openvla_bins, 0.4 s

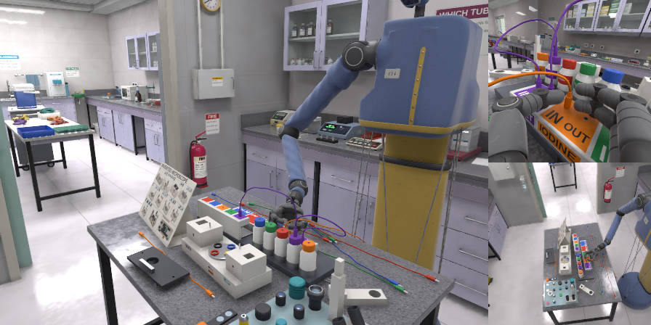R 161 251 1315, -27 31 -91, -96 -16 23, 15, tips 0 -20 158, 15 18 160, -15 18 160. Base. Camera 690, -1 -96 -27

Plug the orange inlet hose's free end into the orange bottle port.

139 109 145 127 97 118 46 128 122 128 128 133 128 128 133 128 128 128 128
